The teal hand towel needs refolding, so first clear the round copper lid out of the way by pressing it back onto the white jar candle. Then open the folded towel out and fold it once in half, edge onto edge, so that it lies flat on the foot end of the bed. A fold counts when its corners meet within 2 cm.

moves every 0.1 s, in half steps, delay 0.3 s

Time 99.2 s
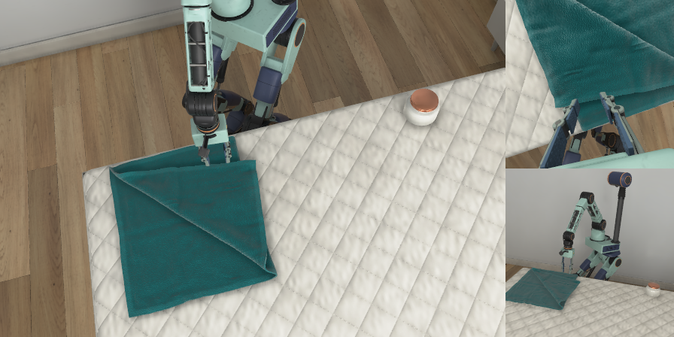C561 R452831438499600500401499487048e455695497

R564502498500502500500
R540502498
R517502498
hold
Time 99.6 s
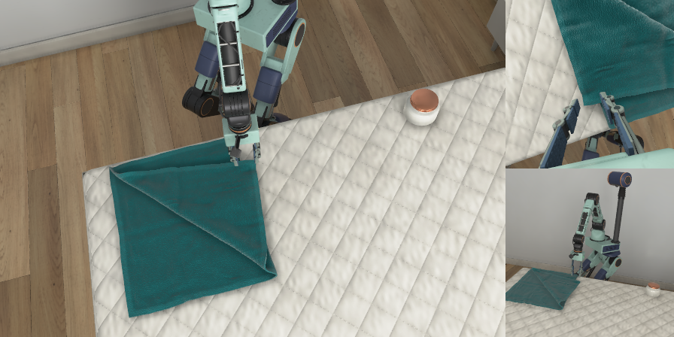C561 R473832437499600500401499489048e467696496

hold
hold
R500500500
R500502500500500500496
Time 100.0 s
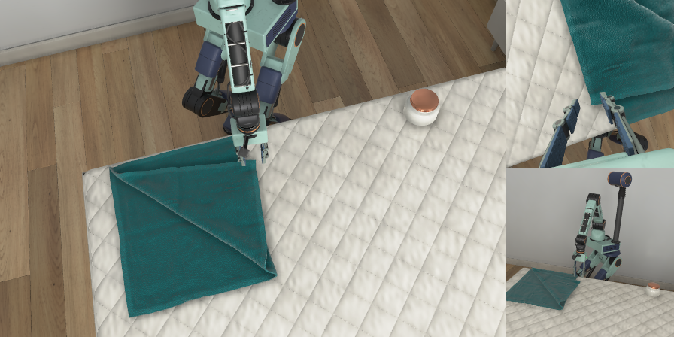C561 R477832437500600500401500490048e470697496

R500514500501500503500
R499528502499500506500
R501550503497500512500
R500564504498502515500
R502558504499502513500
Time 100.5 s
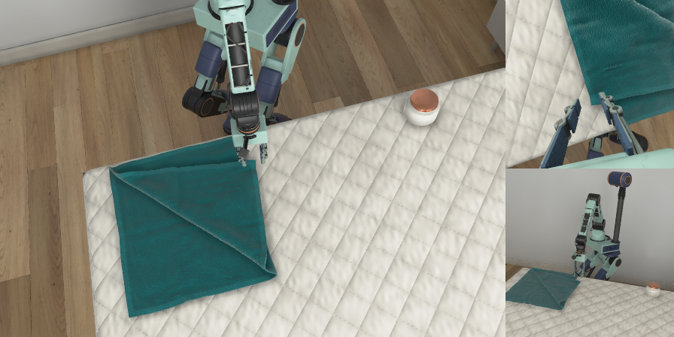C561 R477833437499600500401499490044e471697495

R501544503499500509500
R500532500
R500526500
R500514500
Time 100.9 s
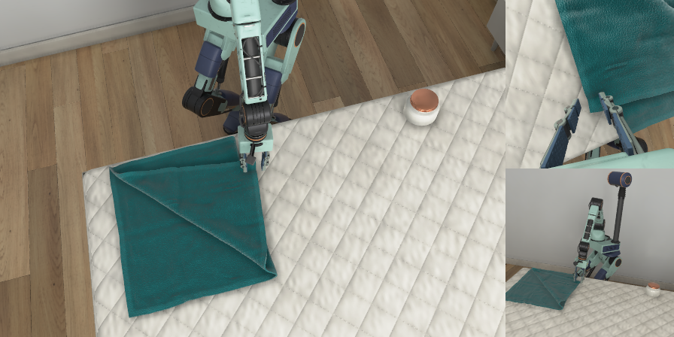C561 R477845438490599499401490491044e479705490

hold
hold
R496502500500500500491
R491502499500500500482
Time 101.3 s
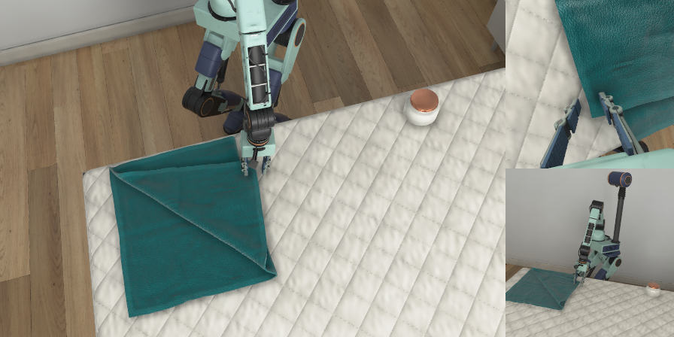C561 R477850438488599499401488490044e481708488

R488502497
R489502498500500500484
R491502499
R491502499500500500490
